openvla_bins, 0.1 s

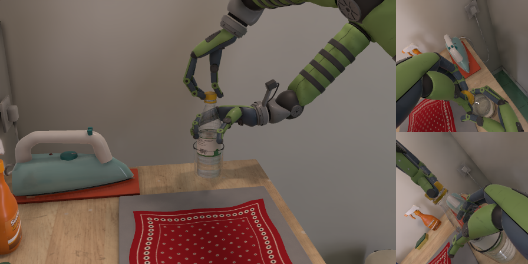R 26 7 1073, -57 52 -63, -81 -23 54, 55, tips 15 3 146, 23 73 144, 6 74 145. L 33 -97 1065, 6 92 38, 99 -10 9, 27, tips 15 -21 147, 23 -64 143, 6 -64 144. Camera 543, 1 -93 -38

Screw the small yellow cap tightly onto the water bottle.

129 128 128 128 124 127 88 128 128 128 128 128 128 128 128 128 127 128 127 127 141 133 28 128 128 128 128 128 128 128 128 128
